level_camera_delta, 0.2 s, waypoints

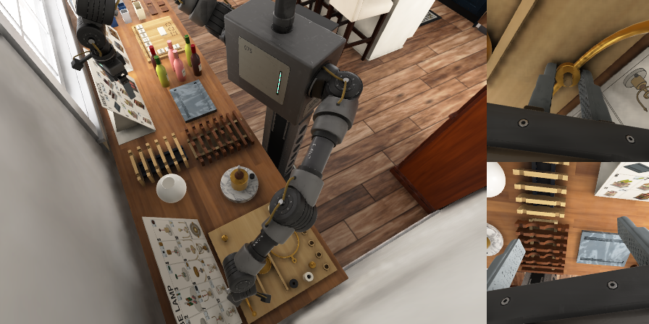R -426 660 675, 0 100 0, -72 0 69, 110. L -1 1056 53, -1 100 0, -58 0 -81, 28. Base. Camera 1079, 0 87 49, 100 0 0

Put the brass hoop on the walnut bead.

R500500500 L501500500500500500472
